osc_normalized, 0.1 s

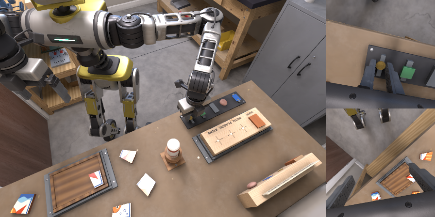R 340 31 243, 0 0 -100, 0 100 0, 110. L 240 465 25, 0 0 -100, -52 85 0, 21. Base. Camera 591 395 613, -54 -7 -84, -10 99 -1

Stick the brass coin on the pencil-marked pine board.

[0.000, 0.000, 0.000, 0.000, 0.000, 0.000, -1.00, 0.000, 0.000, 0.000, 0.000, 0.000, 0.000, 0.73, 0.000, 0.000, 0.000]
